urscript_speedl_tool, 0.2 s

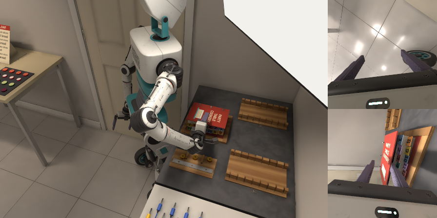R 211 923 944, 34 24 91, -8 97 -23, 54. L -373 1467 1410, -32 94 -11, 88 34 33, 128. Base. Camera 1860, -1 67 75, 100 2 0

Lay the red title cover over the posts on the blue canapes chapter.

speedl(in_tool([-0.001, 0.003, -0.009, 0.00, 0.00, 0.00]), a=5) # right
rq_move(148) # right
speedl(in_tool([0.000, 0.000, 0.000, 0.00, 0.00, 0.00]), a=5) # left
rq_move(0) # left
set_base([0.000, 0.000, 0.00])
